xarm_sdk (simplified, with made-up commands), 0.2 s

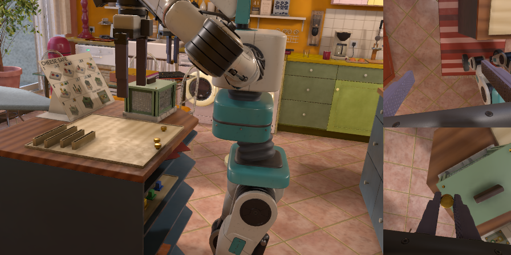R 400 -488 1116, 0 0 -100, 75 66 0, 24. L 310 370 1170, 0 0 -100, 0 -100 0, 128. Base. Camera 38 1182 1356, 14 -94 -32, -98 -16 5
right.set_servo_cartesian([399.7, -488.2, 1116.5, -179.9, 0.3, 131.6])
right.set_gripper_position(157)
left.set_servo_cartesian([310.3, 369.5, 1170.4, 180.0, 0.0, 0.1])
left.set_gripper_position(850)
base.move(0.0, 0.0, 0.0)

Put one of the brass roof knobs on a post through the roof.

right.set_servo_cartesian([395.1, -493.5, 1102.5, -179.9, 0.3, 137.6])
right.set_gripper_position(96)
left.set_servo_cartesian([310.3, 369.5, 1170.3, 180.0, 0.0, 0.1])
